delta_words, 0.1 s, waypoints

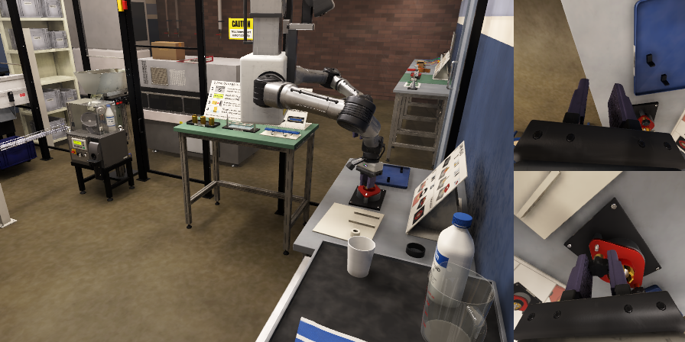R 467 647 1424, 0 100 0, -58 0 82, 24. L 530 567 1842, 0 100 -1, 69 -1 -72, 30. Camera 746, 0 39 92, 100 -1 0

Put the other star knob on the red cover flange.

R right 2 down 14 near 3 ccw 6 close 24 L right 0
